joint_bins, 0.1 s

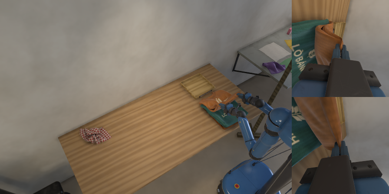R joints -18 -7 114 -23 -45 -66, 577 -121 1011, 91 0 -41, 41 0 91, 7. L joints -22 -5 113 -28 -47 119, 577 93 1010, 91 -1 -41, 41 0 91, 7. Torso joints 742. Base. Camera -229 1313 2741, 56 -32 -77, -53 -85 -3

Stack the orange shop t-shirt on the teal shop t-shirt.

126 121 127 123 134 134 12 125 122 127 123 132 135 13 128 128 128 128
